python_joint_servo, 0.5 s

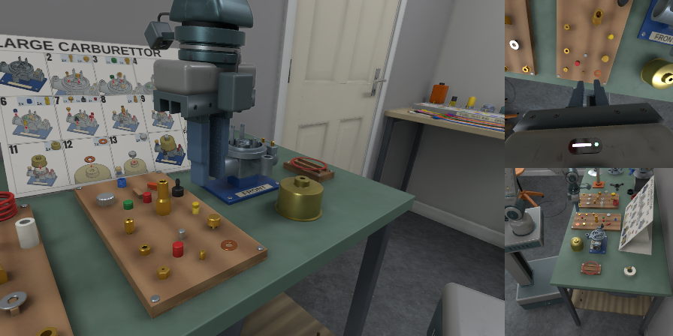R joints 7 9 5 124 -1 47 1, 439 -17 111, 0 0 -100, -4 -100 0, 19. Torso joints 483. Camera 236 237 243, 46 -81 -36, -85 -52 7
arm.servo_j([0.123, 0.162, 0.087, 2.157, -0.024, 0.828, 0.019])
arm.gripper.move(0.019)
torso.move(0.483)

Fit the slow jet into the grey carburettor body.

arm.servo_j([0.083, 0.253, 0.093, 2.253, -0.040, 0.635, 0.093])
